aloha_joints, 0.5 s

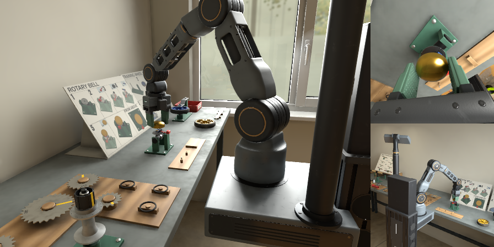R joints 27 19 109 1 51 -169, 450 -194 938, 1 0 -100, -62 -79 0, 53. Torso joints 462. Base. Camera 93 678 1206, 26 -92 -28, -96 -27 -2
[0.475, 0.338, 1.903, 0.010, 0.883, -2.955, 0.56, 0.462, 0.000, 0.000, 0.000]

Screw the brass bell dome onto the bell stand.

[0.479, 0.362, 1.914, 0.010, 0.849, -2.959, 0.50, 0.462, 0.000, 0.000, 0.000]
